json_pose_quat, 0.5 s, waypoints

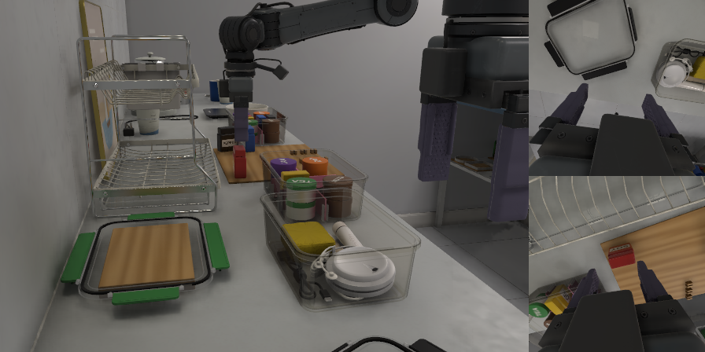R 503 -269 109, 0 0 -100, -16 -99 0, 67. L 419 409 197, 0 0 -100, 0 -100 0, 94. Base. Camera 674 758 324, -20 -93 -29, -98 21 0
{"right": {"position": [0.503, -0.269, 0.109], "rotation": [0.002, 0.997, -0.078, 0.001], "gripper": 0.067}, "left": {"position": [0.419, 0.409, 0.197], "rotation": [0.000, 1.000, 0.000, 0.000], "gripper": 0.094}, "base": [0.000, 0.000, 0.000]}

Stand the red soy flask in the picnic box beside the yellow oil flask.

{"right": {"position": [0.507, -0.280, 0.109], "rotation": [0.002, 0.999, -0.036, 0.002]}}
